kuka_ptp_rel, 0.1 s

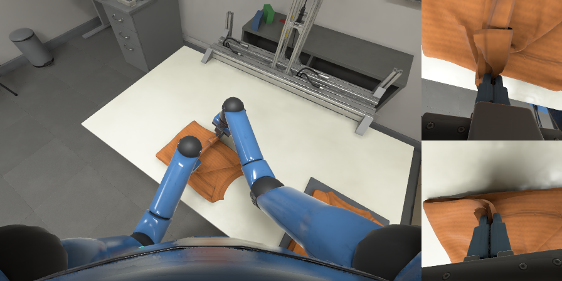R joints -15 26 74 7 -90 -124, 606 -43 103, 14 17 -98, -63 -74 -22, 7. L joints -25 2 108 -13 -107 -19, 439 103 106, 14 17 -98, -63 -75 -22, 5. Torso joints 697. Base. Head 0 58. Camera 100 0 858, 53 0 -85, 0 -100 0

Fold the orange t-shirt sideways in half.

R: PTP_REL {A1 0.37, A2 -0.83, A3 0.77, A4 0.06, A5 0.01, A6 -0.36}
L: PTP_REL {A1 -0.89, A2 -0.35, A3 -0.31, A4 -0.01, A5 0.46, A6 1.00}
L: GRIP(6.3)
